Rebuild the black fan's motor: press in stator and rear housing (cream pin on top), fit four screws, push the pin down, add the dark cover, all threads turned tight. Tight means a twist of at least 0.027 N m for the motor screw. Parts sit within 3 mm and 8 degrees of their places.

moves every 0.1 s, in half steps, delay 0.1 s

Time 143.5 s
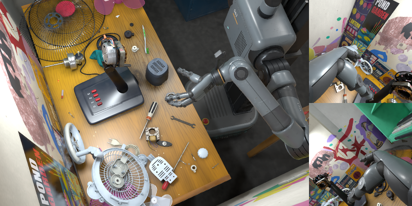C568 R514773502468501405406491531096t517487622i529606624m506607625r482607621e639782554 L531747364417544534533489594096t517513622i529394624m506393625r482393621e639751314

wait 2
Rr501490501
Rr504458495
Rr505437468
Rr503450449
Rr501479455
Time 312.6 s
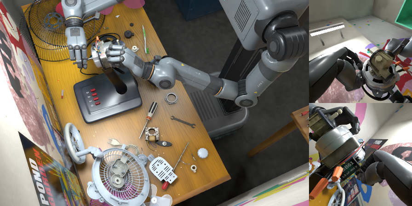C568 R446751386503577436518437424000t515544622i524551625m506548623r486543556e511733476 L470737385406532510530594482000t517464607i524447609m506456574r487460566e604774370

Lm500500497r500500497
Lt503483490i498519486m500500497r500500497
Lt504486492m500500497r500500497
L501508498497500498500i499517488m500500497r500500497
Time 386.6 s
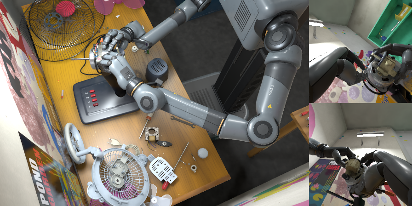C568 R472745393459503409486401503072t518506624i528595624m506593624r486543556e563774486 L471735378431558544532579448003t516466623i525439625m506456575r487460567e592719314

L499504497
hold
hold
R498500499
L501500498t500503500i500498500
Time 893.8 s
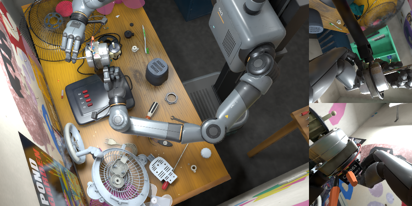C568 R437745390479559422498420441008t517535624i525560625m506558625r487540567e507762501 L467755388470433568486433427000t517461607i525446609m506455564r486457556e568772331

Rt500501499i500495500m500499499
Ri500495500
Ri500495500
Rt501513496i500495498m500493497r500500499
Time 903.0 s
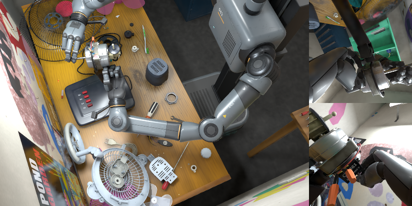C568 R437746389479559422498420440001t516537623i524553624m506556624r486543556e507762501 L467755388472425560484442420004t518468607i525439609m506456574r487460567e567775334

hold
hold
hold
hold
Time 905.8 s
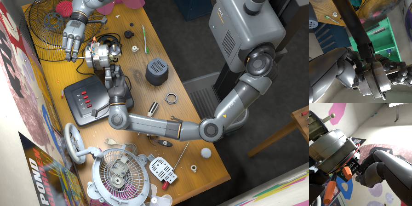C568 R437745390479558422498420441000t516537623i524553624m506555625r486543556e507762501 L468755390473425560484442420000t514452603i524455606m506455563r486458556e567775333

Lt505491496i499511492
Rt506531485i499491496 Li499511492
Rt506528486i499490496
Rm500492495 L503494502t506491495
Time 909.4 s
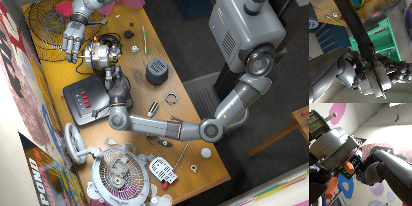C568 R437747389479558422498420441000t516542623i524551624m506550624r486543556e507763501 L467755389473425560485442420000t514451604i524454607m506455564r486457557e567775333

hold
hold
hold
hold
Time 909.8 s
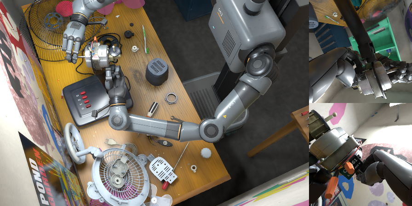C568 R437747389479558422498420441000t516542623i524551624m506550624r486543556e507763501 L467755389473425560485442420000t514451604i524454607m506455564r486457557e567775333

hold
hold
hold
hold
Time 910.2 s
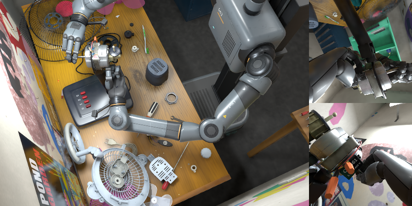C568 R437747389479558422498420441000t516542623i524551624m506550624r486543556e507763501 L467755389473425560485442420000t514450604i524454607m506455564r486457557e567775333

hold
hold
hold
hold
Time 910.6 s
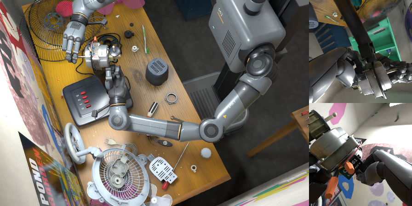C568 R437747389479558422498420441000t516542623i524551624m506550624r486543556e507763501 L467755389473425560485442420000t514450604i524454607m506455564r486457557e567775333

hold
hold
hold
hold
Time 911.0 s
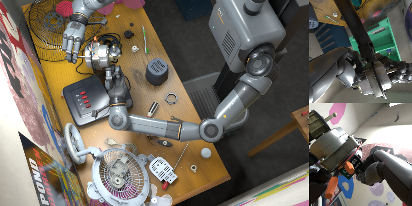C568 R437747389479558422498420441000t516542623i524551624m506550624r486543556e507763501 L467755389473425560485442420000t514450604i524454607m506455564r486457557e567775333

hold
hold
hold
hold
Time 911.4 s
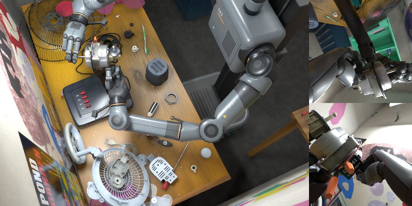C568 R437747389479558422498420441000t516542623i524551624m506550623r486543556e507763501 L467755389473425560485442420000t514450604i524454607m506455564r486457557e567775333

hold
hold
L505498499
Rt502509497i500497499m500498499r500499501 L508502495t505495497i499508493m500500501r500500501
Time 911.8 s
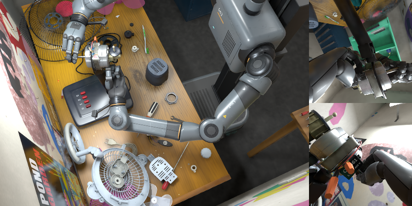C568 R437747389479558422498420441000t516542623i524551624m506550623r486543556e507763501 L468755389473424560485442420000t514450604i524455607m506455564r486457557e567775333

Rt501499499i500505500m500506500r500499505 L508508491t504505501i500497499m500501505r500501505
R504494500500498500500t501489501i501512501m500513501r500497507 L509512489t502515504i501487502m500501509r500500507
R500494500499492497500t501487501i501513501m500514501r500499506 L509514489t502516504i501485503m500499507r500502508
R497496501498486496500t501489501r500499505 L507510492t503513503i501489502m500500506
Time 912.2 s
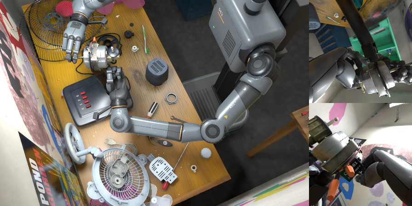C568 R438746389482558421499419441013t517531624i525561625m506561624r487541563e507763499 L469756387473425560485442420000t515462607i525444608m506456571r487459564e568776332

R496496500498482496500t501493499r500500504 Lt502506501r500501503
R493496500499478495500t500498500
R493494500497478493500t500501500r500500501
R496494500497480493500
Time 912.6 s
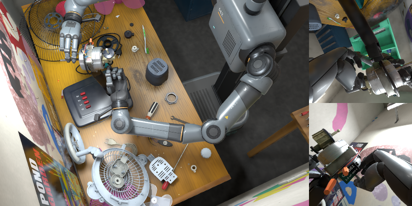C568 R437745389496557418504418443022t517526624i525565625m506565625r487541567e505761490 L469757386473425560485442420004t517468608i525439609m506456575r487460567e569776332

R498496499498488496500
Rt499502500
Rt499503499
Rt499504499
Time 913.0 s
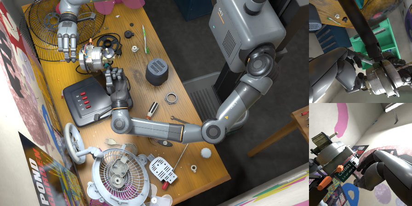C568 R437744389501556417506417444022t517526624i525565625m506565625r487541567e505759487 L469757386473425560485442420004t517469608i525439609m506456575r487460567e569776332

Rt500504499
Rt500504499
Rt500504499 L499500497
Rt500504499 L498502496
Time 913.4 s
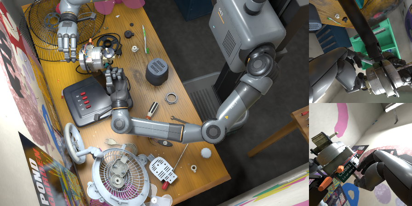C568 R437744389501556417506417444021t517527624i525565625m506565625r487541567e505759487 L469757386473425560485442420004t517469608i525439609m506456575r487460567e569776332

Rt500504500
Rt500505500
hold
hold
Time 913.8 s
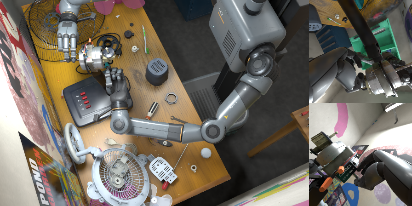C568 R437744389501556417506417444020t517528624i525565625m506565625r487541567e505759487 L469757386473425560485442420004t517469608i525439609m506456575r487460567e568776332

Rt500504499
hold
hold
hold
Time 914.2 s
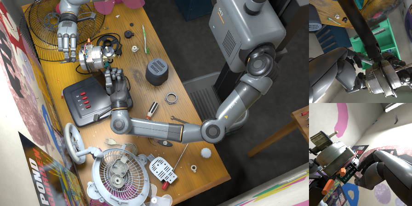C568 R437744389501556417506417444018t517530624i525565625m506565625r487541567e505759487 L469757386473425560485442420004t517469608i525439609m506456575r487460567e568776332

Rt501501499
hold
hold
hold
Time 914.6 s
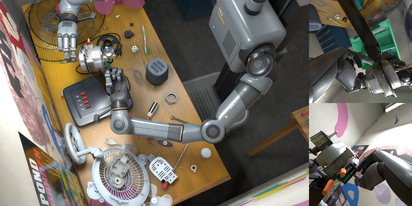C568 R437744389501556417506417444019t517530623i525565625m506565625r487541567e505759487 L469757386473425560485442420004t517469608i525439609m506456575r487460567e568776332

Rt500500499
Rt500499500
hold
hold
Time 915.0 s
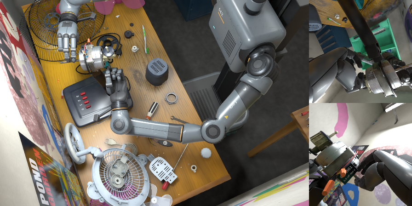C568 R437744389501556417506417444019t517529623i525565625m506565625r487541567e505759487 L469757386473425560485442420004t517469608i525439609m506456575r487460567e568776332

Rt500500501
Rt500500501
hold
hold
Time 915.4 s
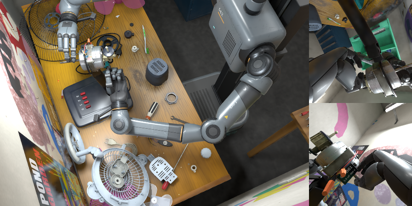C568 R437744389501556417506417444020t517529624i525565625m506565625r487541567e505759487 L469757386473425560485442420004t517469608i525439609m506456575r487460567e568776332

hold
hold
hold
hold
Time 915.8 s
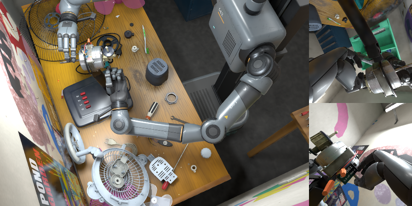C568 R437744389501556417506417444020t517529624i525565625m506565625r487541567e505759487 L469757386473425560485442420004t517469608i525439609m506456575r487460567e568776332

hold
hold
hold
hold
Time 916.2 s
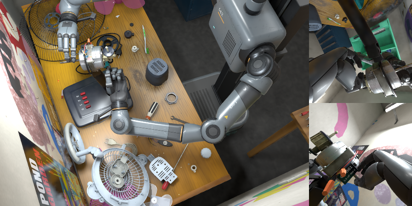C568 R437744389501556417506417444020t517529624i525565625m506565625r487541567e505759487 L469757386473425560485442420004t517469608i525439609m506456575r487460567e568776332

hold
hold
hold
hold
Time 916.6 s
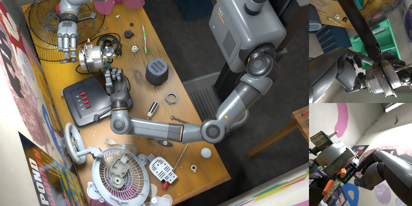C568 R437744389501556417506417444020t517529624i525565625m506565625r487541567e505759487 L469757386473425560485442420004t517469608i525439609m506456575r487460567e568776332

hold
hold
hold
hold
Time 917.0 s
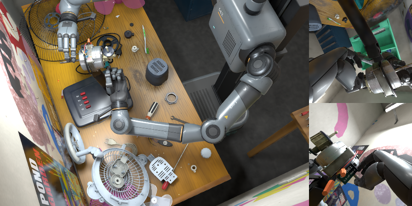C568 R437744389501556417506417444020t517529624i525565625m506565625r487541567e505759487 L469757386473425560485442420004t517469608i525439609m506456575r487460567e568776332

hold
hold
hold
hold
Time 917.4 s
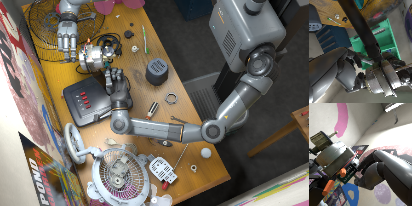C568 R437744389501556417506417444020t517529624i525565625m506565625r487541567e505759487 L469757386473425560485442420004t517469608i525439609m506456575r487460567e568776332

hold
hold
hold
hold
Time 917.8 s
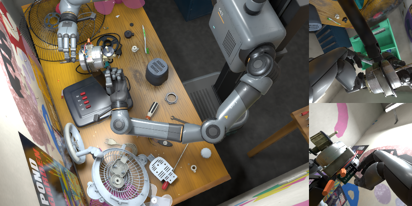C568 R437744389501556417506417444020t517529624i525565625m506565625r487541567e505759487 L469757386473425560485442420004t517469608i525439609m506456575r487460567e568776332

hold
hold
hold
hold
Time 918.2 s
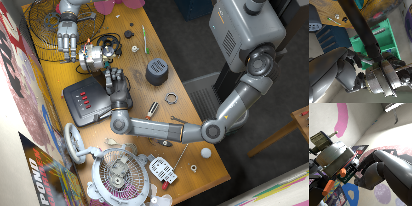C568 R437744389501556417506417444020t517529624i525565625m506565625r487541567e505759487 L469757386473425560485442420004t517469608i525439609m506456575r487460567e568776332

hold
hold
hold
hold
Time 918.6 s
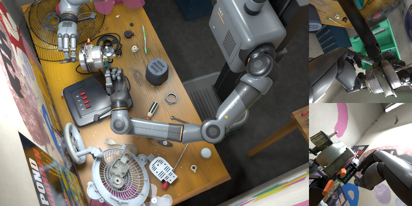C568 R437744389501556417506417444020t517529624i525565625m506565625r487541567e505759487 L469757386473425560485442420004t517469608i525439609m506456575r487460567e568776332

hold
hold
hold
hold
